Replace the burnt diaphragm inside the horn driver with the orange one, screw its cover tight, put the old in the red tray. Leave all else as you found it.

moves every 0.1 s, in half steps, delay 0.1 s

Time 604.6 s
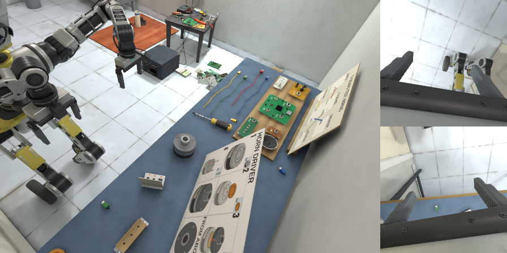C549 R414638357500600500548500588110e358596313 L450655445500600500452500412110e419605510

hold
L510498517500500491500
L525494543500502478500
L538504562500500471500
L547522566498496472500
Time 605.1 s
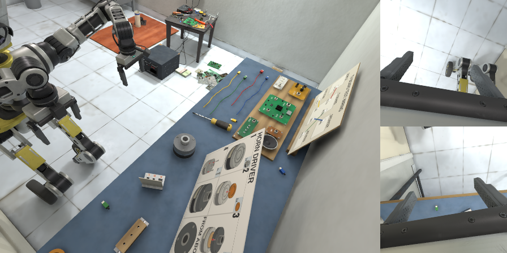C549 R414638357500600500548500588110e358596313 L454655453513599500452506412110e415612517

L549538561499496474500
L549544557498496472500
L550546549497496470500
L547546544494496469500
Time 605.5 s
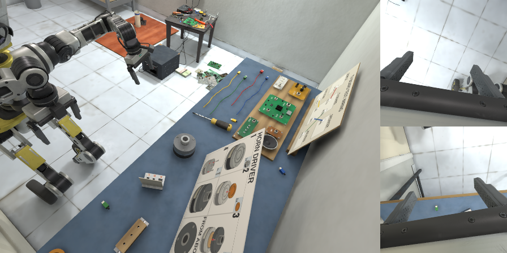C549 R414638357500600500548500588110e358596313 L465664465533594498457513411110e410634524

L547546538494496468500e462608509
L547544533493496466500e453600504
L546542527490496465500e447590501
L543538522487496464500e445584495
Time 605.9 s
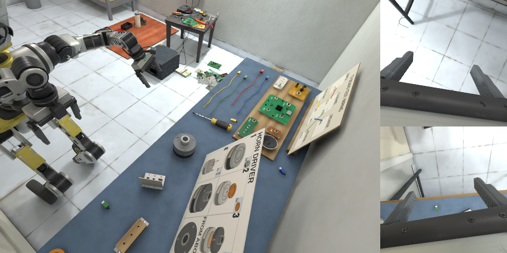C549 R414638357500600500548500588110e358596313 L475673472555583494463517409110e401657525

L539530508486494465500e449572491
L536520492479492466500
L523500469473486475500
L503480445467480491500
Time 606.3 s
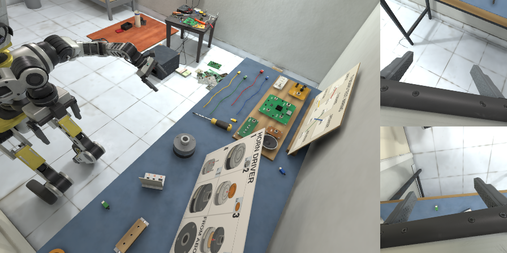C549 R414638357500600500548500588110e358596313 L482678472572568488472513405110e393668524

L491464434469480504500
L484462439473482513500
L480464448480486518500
L479466457484488518500
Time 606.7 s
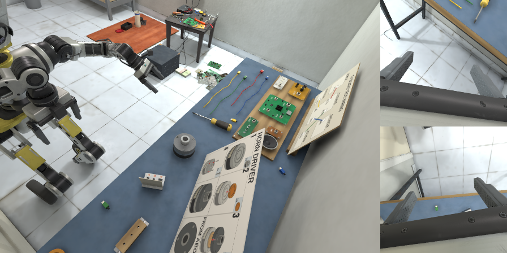C549 R414639357500600500548500588110e358596313 L479670458571569484487490401110e404663521

L483472464488488517500e547446496
L485476469490490516500
L488480475491492513500
L488482479494494512500
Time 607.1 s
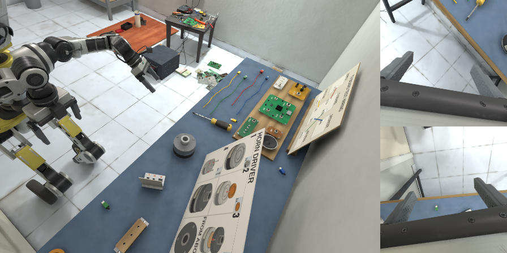C549 R414638357500600500548500588110e358596313 L476664451564575484497481402110e413651520

L490486483494494512500
L490484483494494510500e522492485
L488484479494494512500e531508472
L486480476495492513500
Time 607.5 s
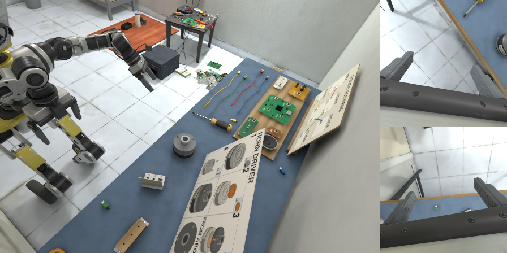C549 R414639357500600500548500588110e358596313 L474661448559579483502478403110e416648518

L485476472492490517500
L483474468491488518500e543504451
L480472467493486519500e545490450
L479470466494486520500e544482448
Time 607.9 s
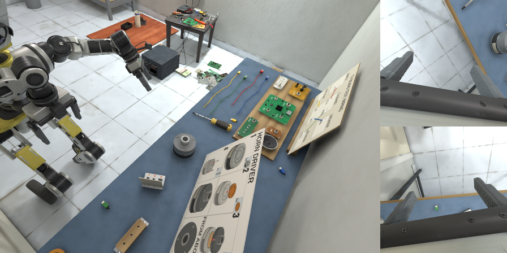C549 R414638357500600500548500588110e358596313 L469655441549586484515473405110e428651506

L480470467494488520500e539478451
L480472472495488518500e529470464
L481476474495488518500e522462476
L483476473495490518500e517456481
